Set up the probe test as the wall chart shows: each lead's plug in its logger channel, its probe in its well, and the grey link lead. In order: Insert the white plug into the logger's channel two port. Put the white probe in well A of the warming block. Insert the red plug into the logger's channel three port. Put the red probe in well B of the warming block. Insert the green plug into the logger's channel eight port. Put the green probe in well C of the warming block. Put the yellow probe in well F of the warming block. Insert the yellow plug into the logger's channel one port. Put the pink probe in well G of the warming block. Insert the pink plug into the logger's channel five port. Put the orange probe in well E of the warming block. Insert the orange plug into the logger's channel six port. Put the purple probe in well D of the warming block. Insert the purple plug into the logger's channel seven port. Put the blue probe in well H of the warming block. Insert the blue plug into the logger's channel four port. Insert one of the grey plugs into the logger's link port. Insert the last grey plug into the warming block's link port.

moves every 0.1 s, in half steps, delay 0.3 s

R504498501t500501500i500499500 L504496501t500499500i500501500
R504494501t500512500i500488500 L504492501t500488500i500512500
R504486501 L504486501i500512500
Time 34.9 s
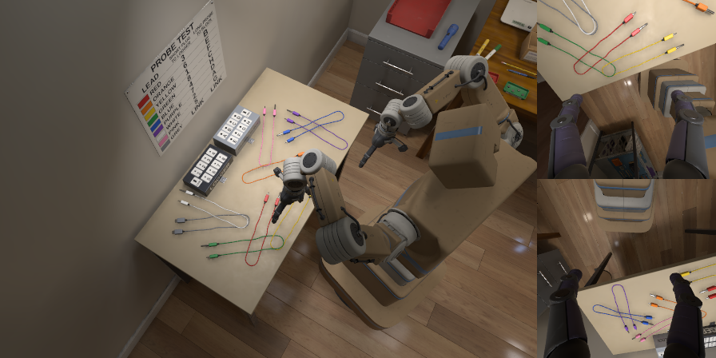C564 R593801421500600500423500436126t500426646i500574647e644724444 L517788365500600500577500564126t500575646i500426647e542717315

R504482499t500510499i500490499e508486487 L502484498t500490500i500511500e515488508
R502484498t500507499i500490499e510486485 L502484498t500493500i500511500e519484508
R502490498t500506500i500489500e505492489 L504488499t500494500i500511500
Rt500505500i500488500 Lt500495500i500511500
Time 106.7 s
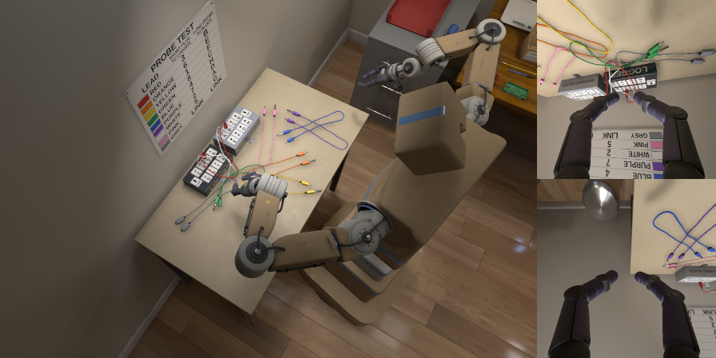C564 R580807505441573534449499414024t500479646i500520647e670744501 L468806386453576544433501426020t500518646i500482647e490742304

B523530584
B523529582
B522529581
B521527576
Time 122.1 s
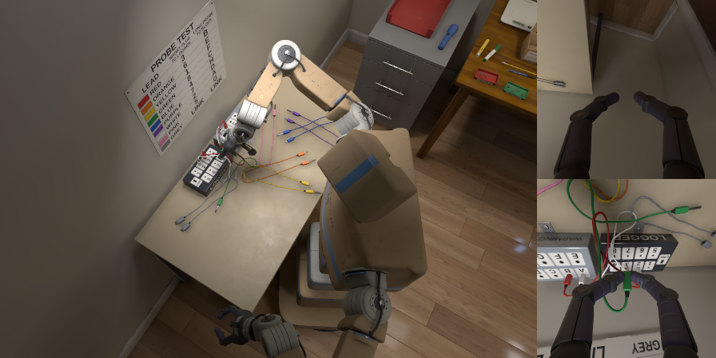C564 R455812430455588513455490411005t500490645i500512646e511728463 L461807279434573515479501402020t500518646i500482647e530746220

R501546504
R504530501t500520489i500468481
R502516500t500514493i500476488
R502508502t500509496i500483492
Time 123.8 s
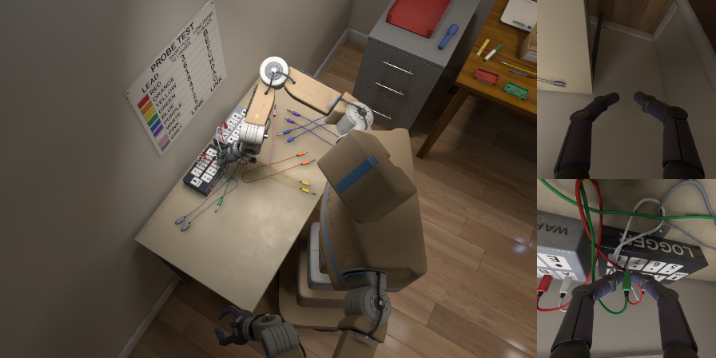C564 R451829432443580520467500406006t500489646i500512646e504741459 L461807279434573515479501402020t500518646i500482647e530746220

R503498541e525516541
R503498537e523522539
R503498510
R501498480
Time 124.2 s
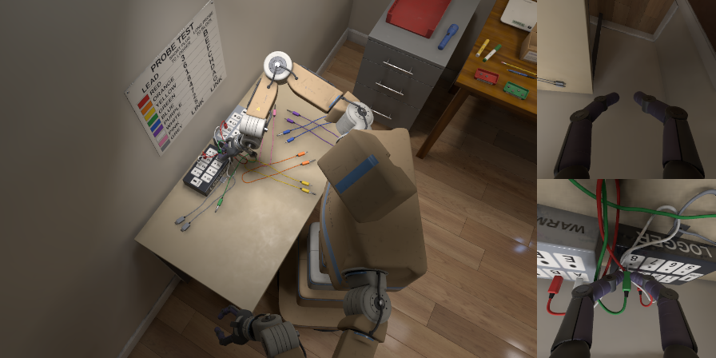C564 R451830439443580520467500406006t500489646i500512646e508742466 L461807279434573515479501402020t500518646i500482647e530746220

R499498464
R499496464
R501498478
R503498492
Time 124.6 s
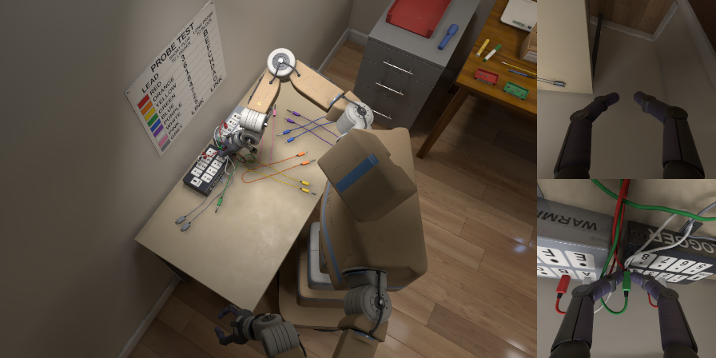C564 R451830441443580519467500406006t500489646i500512646e510744469 L461807279434573515479501402020t500518646i500482647e530746220

R502498500
hold
hold
hold
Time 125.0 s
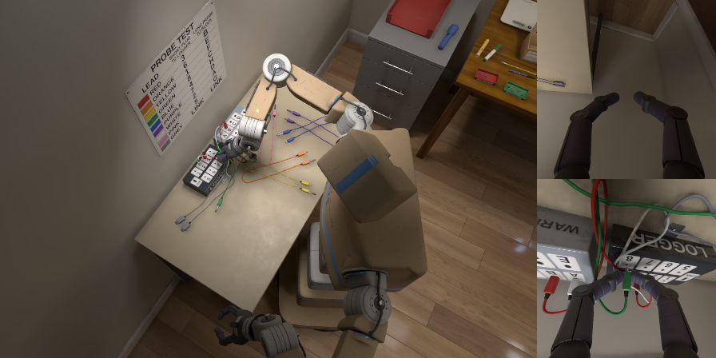C564 R451830436443580520467500406006t500489646i500512646e507744465 L461807279434573515479501402020t500518646i500482647e530746220

R505498489
R507498479
R506498483
hold
hold
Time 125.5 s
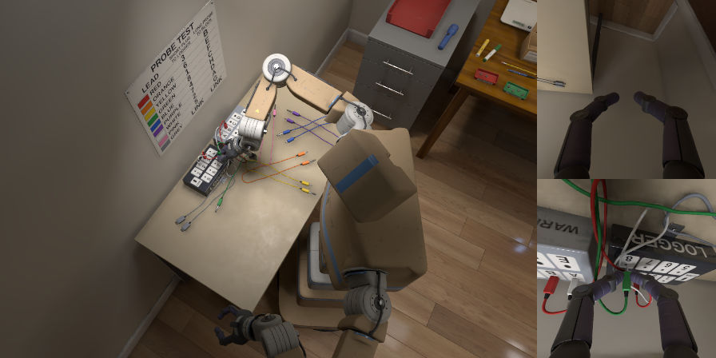C564 R451830435443580520467500406006t500489646i500512646e506744464 L461807279434573515479501402020t500518646i500482647e530746220

hold
R511496489
R517496480
R509496495
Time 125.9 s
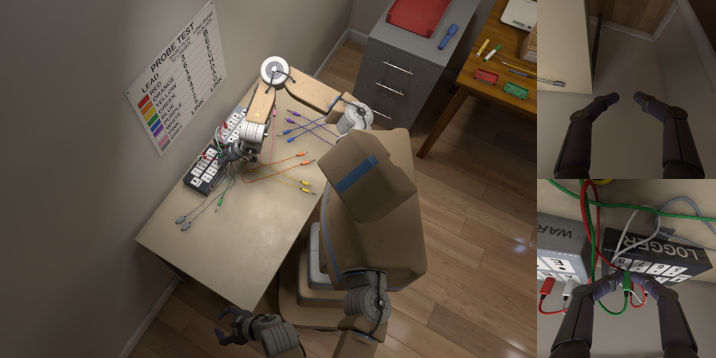C564 R451830433443580520467500406006t500489646i500512646e505744462 L461807279434573515479501402020t500518646i500482647e530746220

R496498518
R490498531
R488498531
R494496519
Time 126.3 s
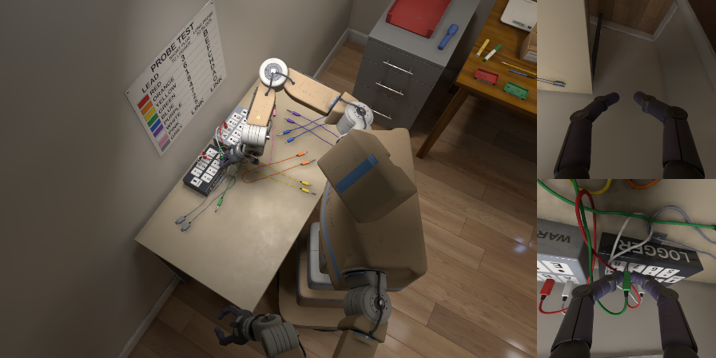C564 R453829431443580520467500406006t500489646i500512646e504744460 L461807279434573515479501402020t500518646i500482647e530746220

hold
hold
hold
R502498502502498500500
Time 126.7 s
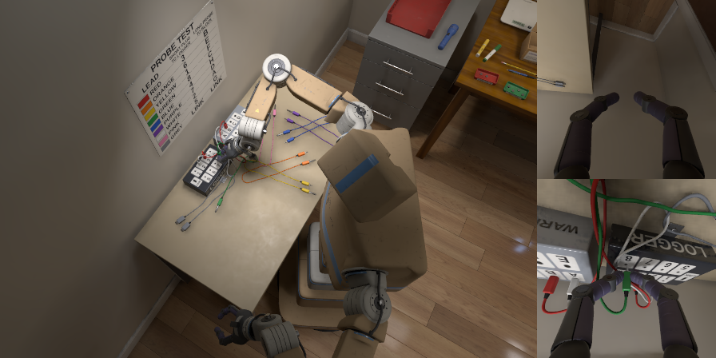C564 R451830436443580520467500406006t500489646i500512646e507745465 L461807279434573515479501402020t500518646i500482647e530746220

R502498502504498501500
R502500502
R502502500
R504508501
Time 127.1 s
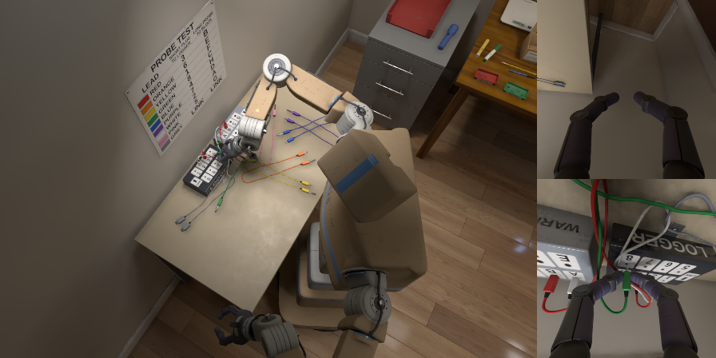C564 R451829436443580520468501405006t500489646i500512646e507745465 L461807279434573515479501402020t500518646i500482647e530746220

R504510502
R502508502
Rt500512494i500481491
Rt500515493i500478489
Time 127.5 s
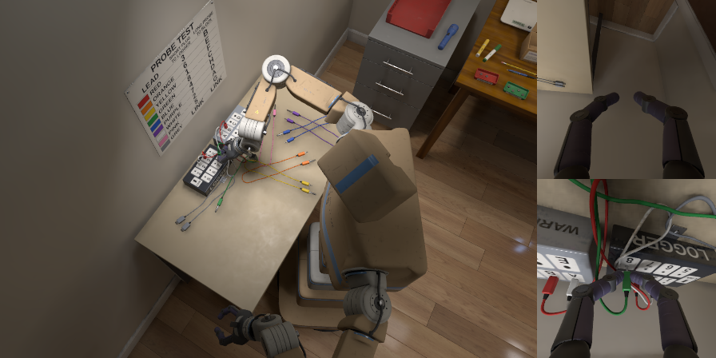C564 R451831436443579521468501405006t500489646i500512646e506745464 L461807279434573515479501402020t500518646i500482647e530746220

R502500500500500500500t500517492i500474487
Rt500519490i500471484
Rt500522488i500468481
Rt500524487i500465479
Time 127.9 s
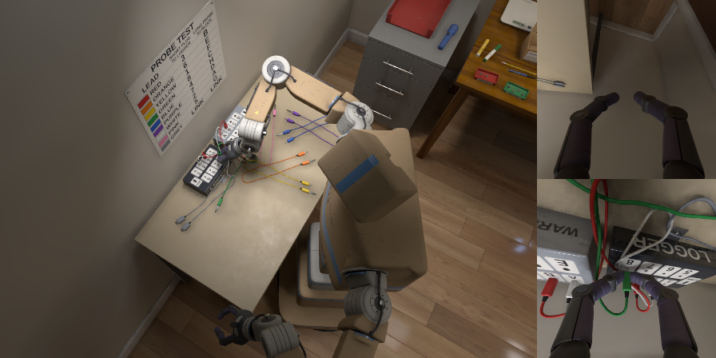C564 R451831436443579521468502405006t500489645i500512646e506746464 L461807279434573515479501402020t500518646i500482647e530746220

R502502500
R502506502
R502512502
R502516502e497506496
R502518500
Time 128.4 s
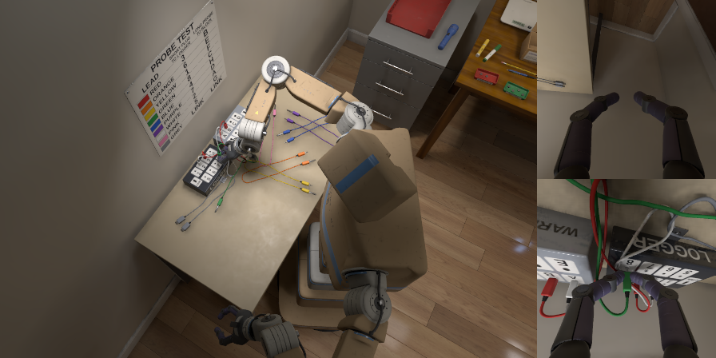C564 R451831436443579521468502405005t500490645i500512646e506746464 L461807279434573515479501402020t500518646i500482647e530746220

R502522500
R502524500
hold
hold
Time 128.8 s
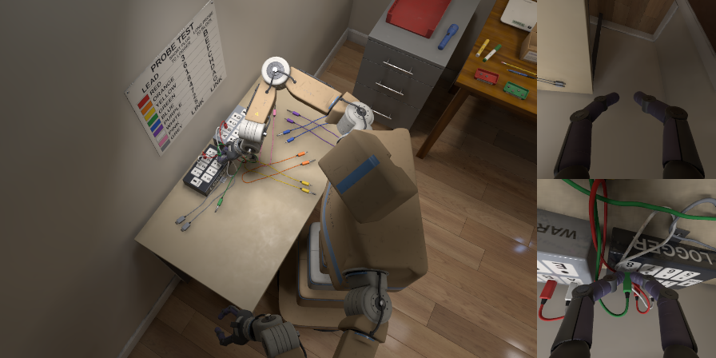C564 R450833436442579521468502405005t500490645i500512646e506746464 L462807279434573515479501402020t500518646i500482647e530746220

hold
R502510502
R500500502
R500498500
hold
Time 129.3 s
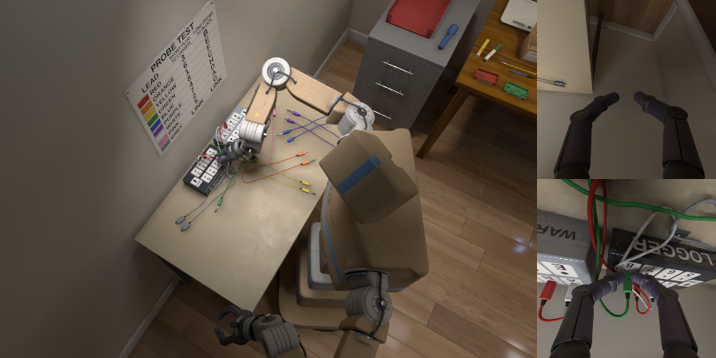C564 R450833436442578521468502405005t500490644i500512646e505747463 L461807279434573515479501402020t500518646i500482647e529746221

hold
hold
R502506500
R502512502
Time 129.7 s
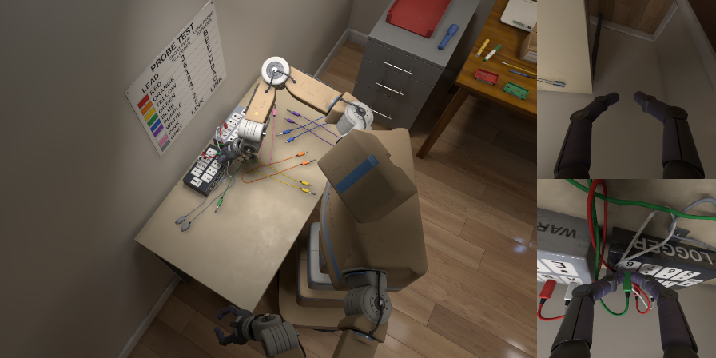C564 R450832436443579521468502405005t500490645i500512646e506746464 L461807279434573515479501402020t500518646i500482647e530746220

R502516502
R502522502
R500526502
R502530502
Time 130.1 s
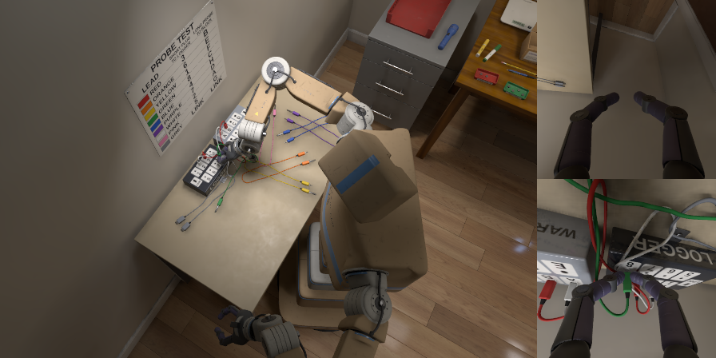C564 R450833436442579521468502405005t500490645i500512646e506746464 L461807279434573515479501402020t500518646i500482647e530746220

hold
hold
hold
R502514500498500498500t500521489i500466480
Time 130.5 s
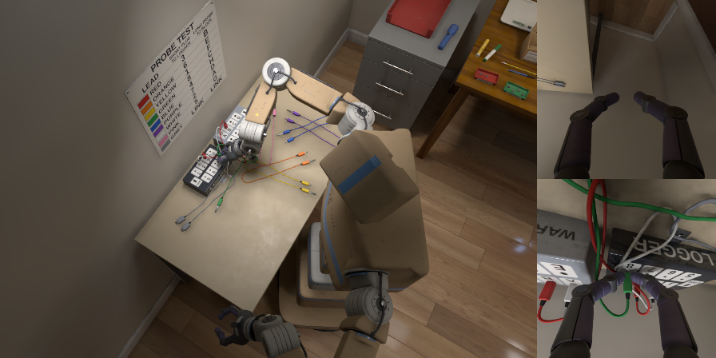C564 R450833436441578522468502405005t500491644i500512646e506747464 L462807279434573515479501402020t500518646i500482647e529746221

R502500498500500500500t500513494i500476488
R502498498t500500499i500493497
Rt500493501i500504500
R502494500t500493502i500505501
R502488500498500500500t500494502i500506501
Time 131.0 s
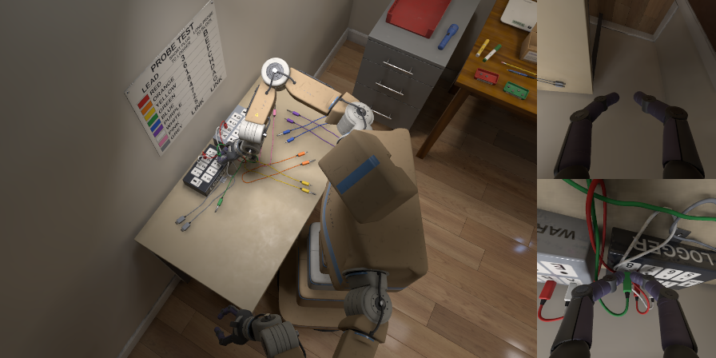C564 R450833436441578522468502405006t500489645i500512646e505747463 L461807279434573515479501402020t500518646i500482647e529746221

R502478500496500498500t500495502i500503501
R500470500i500501500
R500470500498500498500
R500474500t500501500
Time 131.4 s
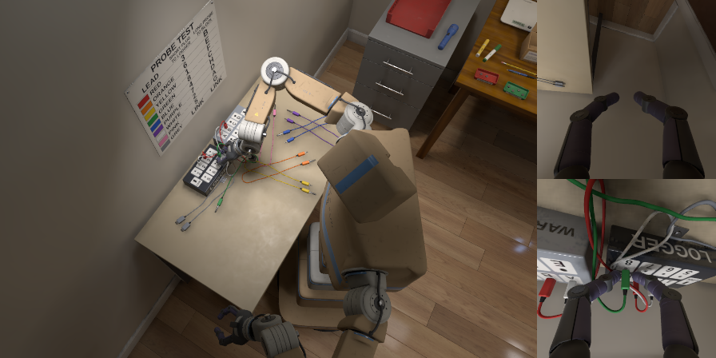C564 R450832436442578521468502405017t500483646i500517647e505746463 L461807279434573515479501402020t500518646i500482647e530746220

R500480500498500500500t500502499
R502488500e502492500
Re500494498
hold
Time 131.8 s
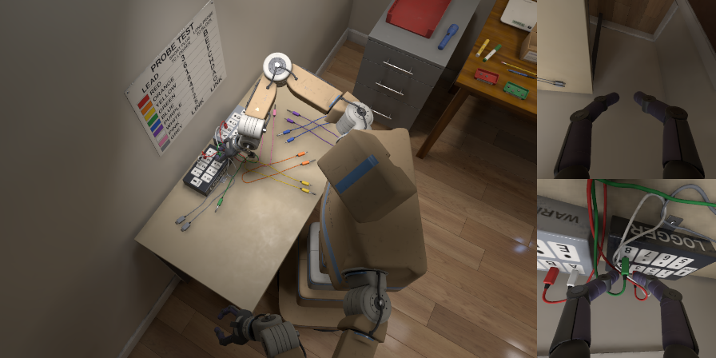C564 R450826436443579520468501405019t500481647i500517647e507743464 L461807279434573515479501402020t500518646i500482647e530746220

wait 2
Rt500505500i500495500
hold
Rt500505500i500495500
Rt500505500i500495500
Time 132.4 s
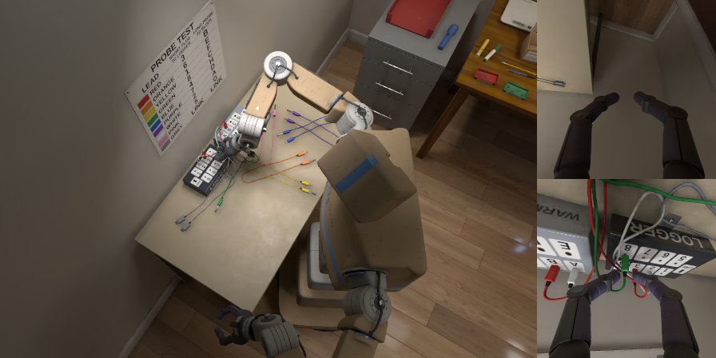C564 R450825436443580520468500405017t500483646i500517647e507742464 L461807279434573515479501402020t500518646i500482647e530746220

Rt500505500i500495500
Rt500499500i500495500
Ri500495500
Rt500506498i500493497
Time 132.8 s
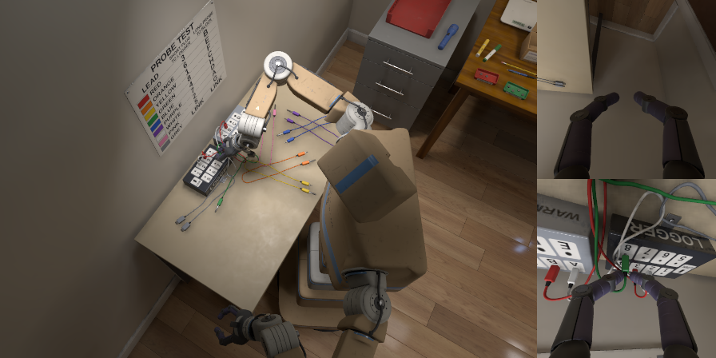C564 R450825436443580520468500405006t500489646i500511647e507742464 L461807279434573515479501402020t500518646i500482647e530746220

Rt500517493i500481489
Rt500525487i500470480
Rt500526485i500466477
Rt500523487i500469480
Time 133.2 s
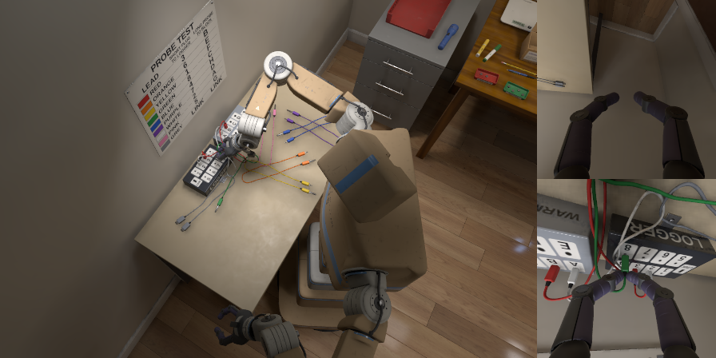C564 R450825436443580520468500405002t500489646i500507647e507742464 L461807279434573515479501402020t500518646i500482647e530746220

Rt500517492i500477487
Rt500512495i500484492
hold
R502500500
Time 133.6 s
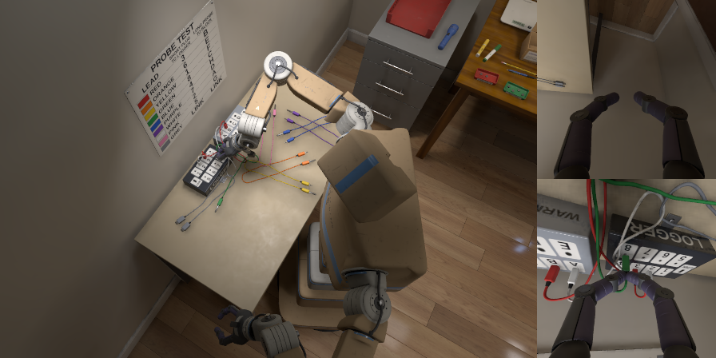C564 R450825436443580520468500405000t500492646i500507646e507742464 L461807279434573515479501402020t500518646i500482647e530746220

R502504500
R502510500t500514493i500482490
R502514500t500516492i500478488
R502516502t500519490i500475485
R502520502t500521489i500472483
R502524502t500523487i500469480
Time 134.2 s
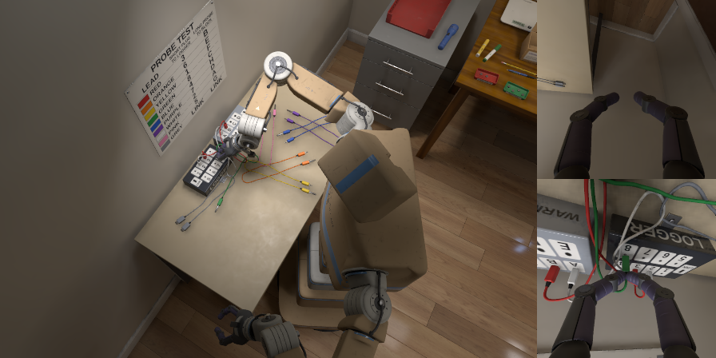C564 R450825436442579520468500405000t500491646i500507646e507742464 L461807279434573515479501402020t500518646i500482647e530746220

R502498502t500525486i500466477
hold
hold
Rt500524486
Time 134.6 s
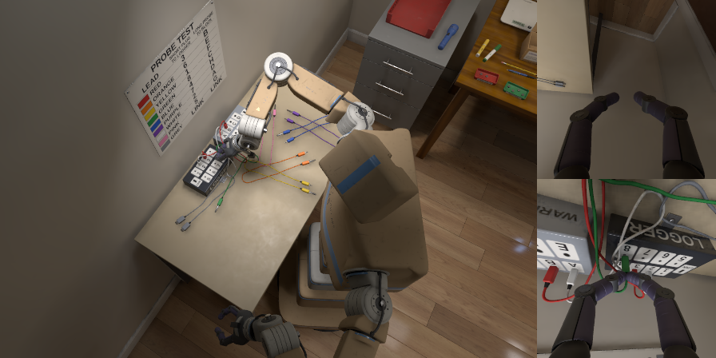C564 R449826436441579520468500405000t500492645i500507646e507743464 L462807279434573515479501402020t500518646i500482647e529746220

hold
hold
R501500504
R501502508
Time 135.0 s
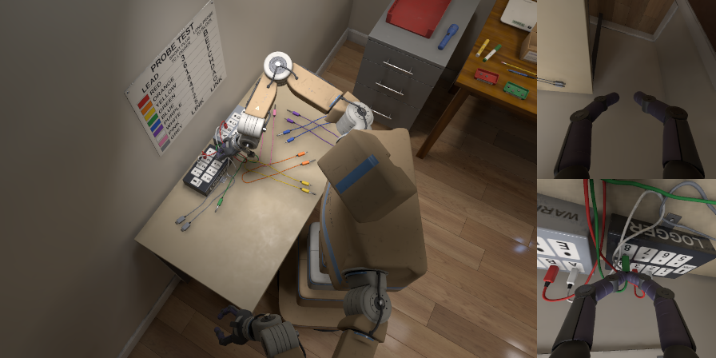C564 R449825436443580520468500405000t500493645i500507646e507742465 L461807279434573515479501402020t500518646i500482647e530746220

R501504508
R501510506
R501514506
R501518506
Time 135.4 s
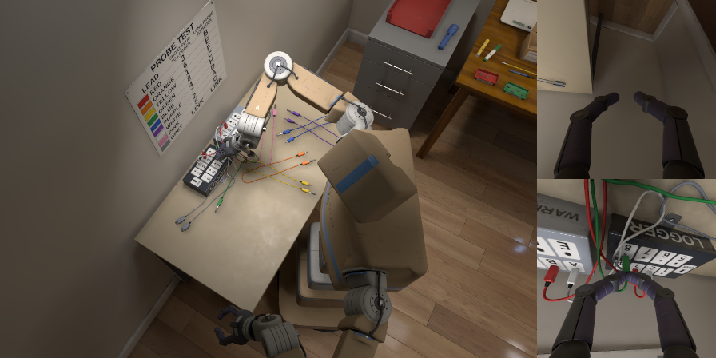C564 R449825436443580519468500405000t500493645i500507646e507742465 L461807279434573515479501402020t500518646i500482647e530746220

R503524506
R503528506
hold
hold
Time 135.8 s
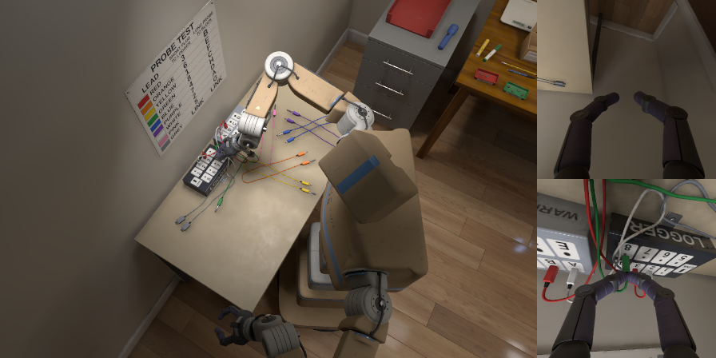C564 R449826436442579519468499405000t500493645i500507646e508743465 L462807279434573515479501402020t500518646i500482647e530746220

hold
R503526508
R505526511
R504524513
R506524513
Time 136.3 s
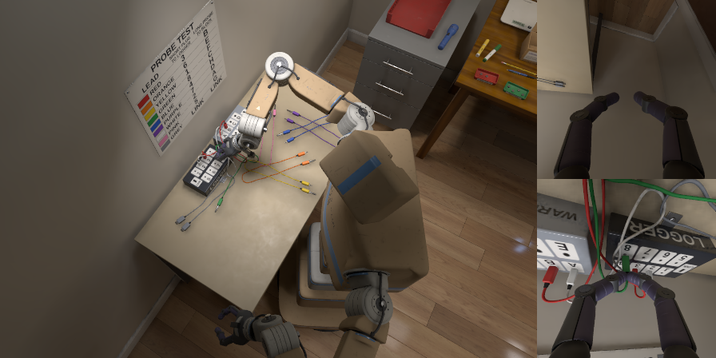C564 R449826436441578519468499405000t500493645i500507646e507743465 L462807279434573515479501402020t500518646i500482647e529746221

hold
hold
R503512506501500496500t500520489i500468481
R504504501500500498500t500509495i500483491
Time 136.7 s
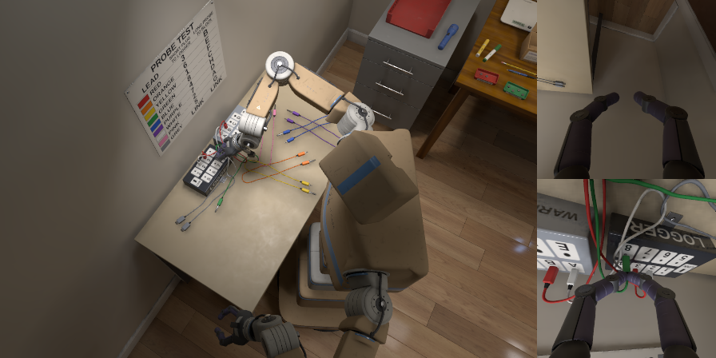C564 R449826436441579519468499405000t500493645i500508646e508743466 L461807279434573515479501402020t500518646i500482647e529746221

R502502500t500495500i500502499
Rt500490501i500509501
R504504501t500490501i500510501
R504506502t500492502i500509502
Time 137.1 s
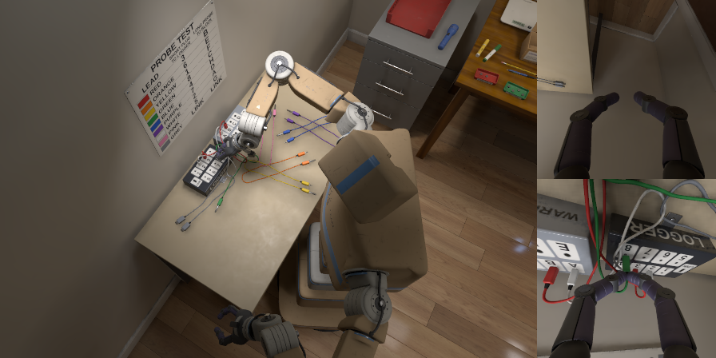C564 R449826436441579518468498405000t500492645i500507646e508743466 L461807279434573515479501402020t500518646i500482647e529746221

R505508505500502498500t500496501i500503501
R505508505501502496500t500500501
R504506502t500502500i500499500
R504504502
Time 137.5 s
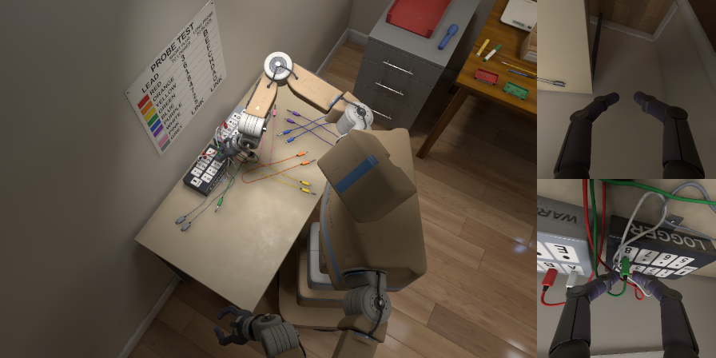C564 R449827436442579519468499405019t500482646i500517647e508744466 L461807279434573515479501402020t500518646i500482647e530746220

hold
hold
R502498500
hold
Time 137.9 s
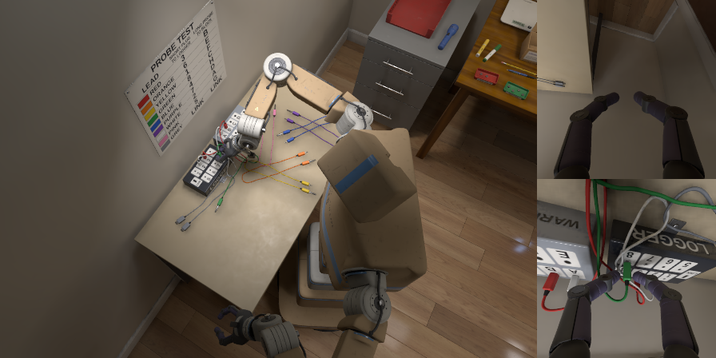C564 R450829437443580520467500406017t500483646i500517647e507745465 L461807279434573515479501402020t500518646i500482647e530746220

Rt500506500i500494500
hold
Rt500506500i500494500
Rt500502499i500497499
Rt500512495i500483493
Rt500521489i500470483
Rt500527485i500462476
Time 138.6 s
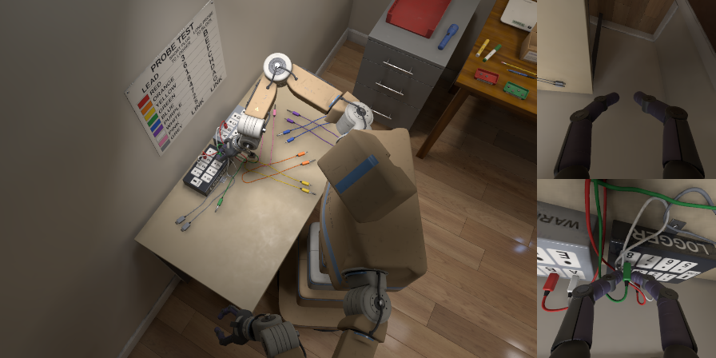C564 R450829437443580520467500406009t500488647i500513647e507745465 L461807279434573515479501402020t500518646i500482647e530746220

hold
Ri500463477
hold
hold
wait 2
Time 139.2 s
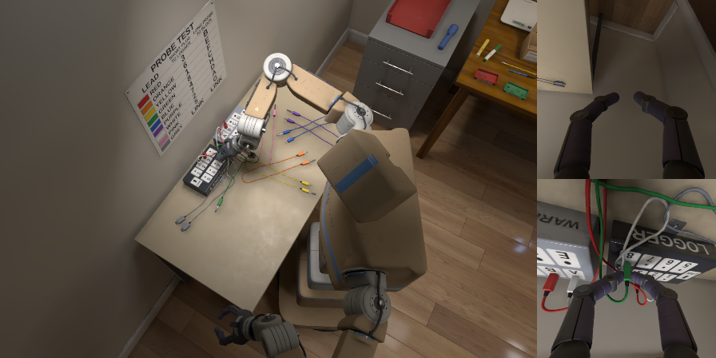C564 R450829437443580519467500406005t500490646i500512647e507745465 L461807279434573515479501402020t500518646i500482647e530746220

hold
R504496502
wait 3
R502502502
R504508502
R503512504
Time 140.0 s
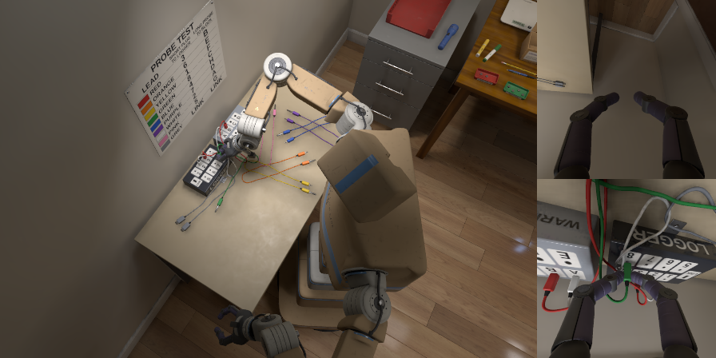C564 R450829437443580519467500405005t500490646i500512647e507745466 L461807279434573515479501402020t500518646i500482647e530746220

R503516504
R503520504
R503522504
R503516504
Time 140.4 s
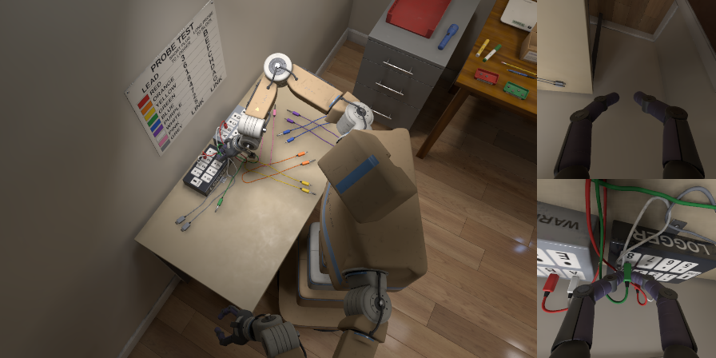C564 R450829437443580519467500406005t500490645i500512647e507745466 L461807279434573515479501402020t500518646i500482647e530746220

hold
hold
R504506502t500522488i500466480
R504500502t500510494i500481490
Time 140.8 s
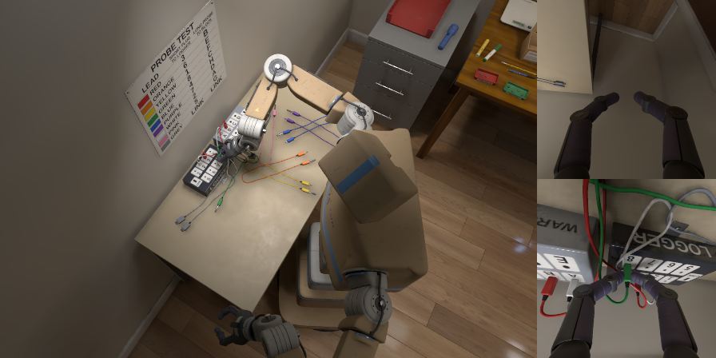C564 R450830437442579519467499406005t500490645i500512647e507746466 L461807279434573515479501402020t500518646i500482647e529746220

R504500502500500500500t500496499i500499498
R506498503t500492501i500506500
R518486498t500491501i500506500e501484496
R533470492t500492502i500506501
R557444481t500496501i500503501e504450486
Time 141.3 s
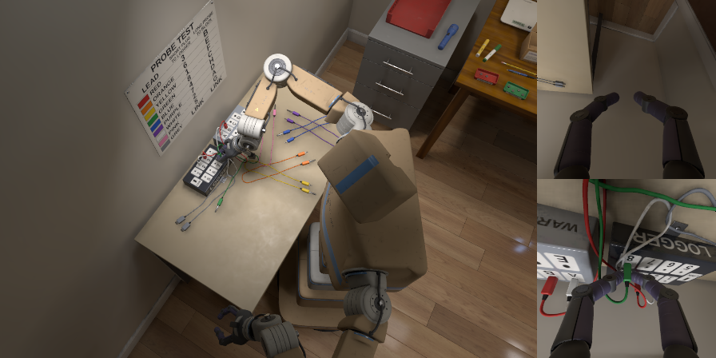C564 R450830437443580519467499406007t500489645i500513646e507746466 L461807279434573515479501402020t500518646i500482647e530746220

R572428473496502498500t500501500i500500501e508434481
R569428464485508494500i500499500e517434490
R554444458469518490500
R529468459450530482500
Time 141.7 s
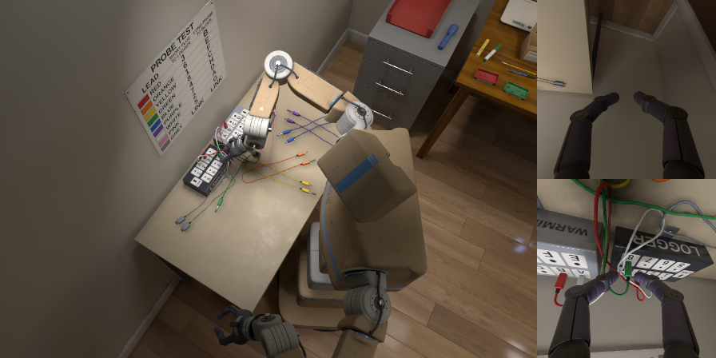C564 R456825435442580519467499405023t500479647i500519647e508740465 L461807279434573515479501402020t500518646i500482647e530746220

R509488461433538475500
R495500463425544472500
R488506464427546473500
R484510464429550473500
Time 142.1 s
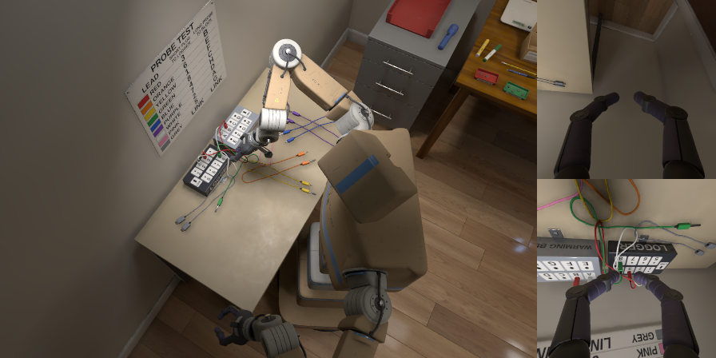C564 R467813426449586508456482412021t500481646i500519647e513731467 L461807279434573515479501402020t500518646i500482647e530746220

R484514466431552473500
R484518466433554471500e517550526
R482522465433556471500
R482524465435558472500
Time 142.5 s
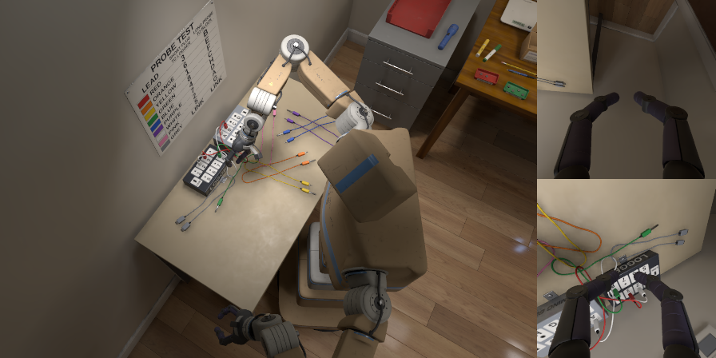C564 R465815418464590477426457449020t500481646i500518647e520740478 L461807279434573515479501402020t500518646i500482647e530746220

R482528465437560472500
R480532465439562472500
R480538465441562474500
R482540469448556479500
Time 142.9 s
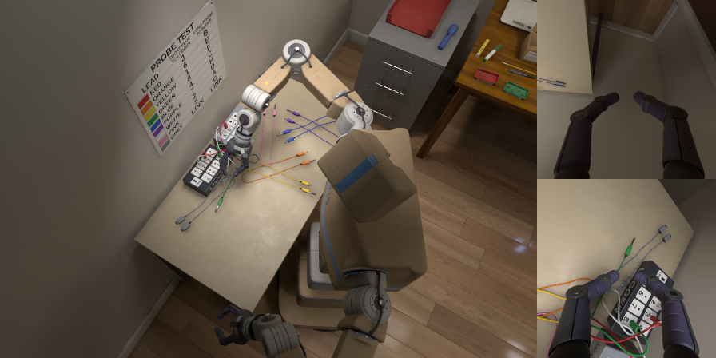C564 R462820410467580451407463503020t500481646i500518647e523751483 L461807279434573515479501402020t500518646i500482647e530746220

R485540476460544485500
R492534485477526491500e495532491
R495528491
R499514496
